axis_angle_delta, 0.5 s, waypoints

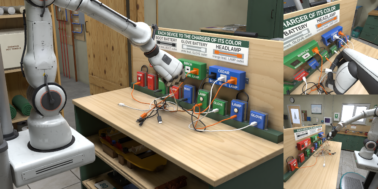R 626 -6 179, 37 51 -78, 51 -81 -29, 0, tips 25 53 154, 26 81 156, 9 64 89, -14 61 79, -31 59 72. Base. Camera -312 -1111 570, 55 78 -30, 81 -58 -2

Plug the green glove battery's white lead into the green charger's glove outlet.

position: 1.5 3.9 2.2; rotation: 0.83 0.42 -0.38 33.1; thumb: 0.3 2.3 -1.2; index: 0.5 -2.2 -1.3; middle: 0.0 0.0 0.0; ring: 0.0 0.0 0.0; little: 0.1 0.0 0.0
